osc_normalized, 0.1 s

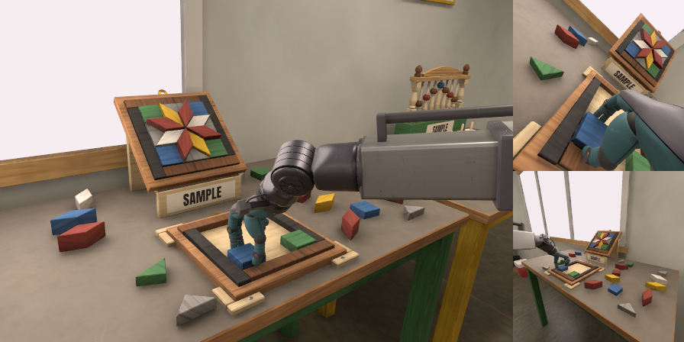R 587 468 883, 0 -1 -100, 98 18 0, 49, tips 15 13 122, 24 77 123, 7 78 123, -8 29 64, -17 31 57. Base. Camera -7 728 1281, 85 -39 -34, -40 -91 5

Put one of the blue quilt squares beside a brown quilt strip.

[-0.009, 0.003, -0.004, 0.000, 0.000, 0.000, 0.25, 0.003, -0.038, 0.006, -0.001, 0.025, 0.002, -0.002, 0.022, 0.005, 0.002, -0.001, 0.010, 0.000, 0.000, 0.000, 0.000, 0.000, 0.000]
